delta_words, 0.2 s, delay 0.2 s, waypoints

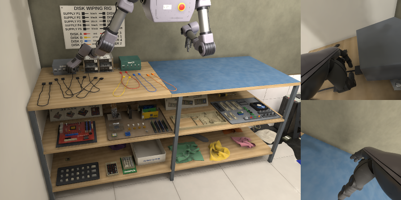R 327 548 1948, 0 100 0, 5 0 100, 96, tips 15 -12 123, 26 105 124, 5 106 125, -16 106 122, -40 102 103. L -581 708 1726, -10 98 19, 82 -3 57, 6, tips 16 -32 108, 22 -61 110, 5 -44 72, -11 -40 65, -27 -38 59. Base. Camera 736, 2 47 88, 100 -3 0

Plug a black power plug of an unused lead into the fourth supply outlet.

R right 0 tipaway 0 L right 3 up 12 near 5 tipaway 0 close 1t500500500i500501500m500500502r500500500l500500500 B500500500
